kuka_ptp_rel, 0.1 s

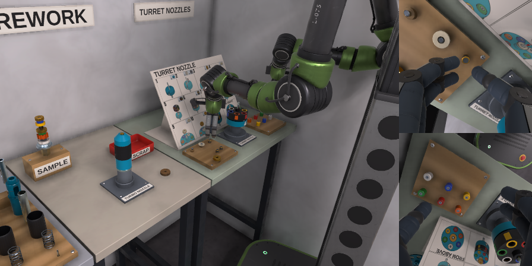R joints -3 -34 125 -38 -79 -105, 273 -277 143, 0 0 -100, -36 93 0, 88, tips 0 -53 145, 12 52 147, -12 52 147. L joints -28 -4 89 30 -57 129, 417 -8 61, 0 0 -100, 36 -93 0, 15, tips 0 17 146, 12 -16 147, -12 -16 147. Torso joints 787. Base. Camera -11 961 602, 39 -80 -46, -88 -47 6

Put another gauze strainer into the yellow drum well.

R: GRIP(87.9)
L: PTP_REL {A1 -0.02, A2 0.10, A3 -1.10, A4 0.34, A5 0.87, A6 -0.60}
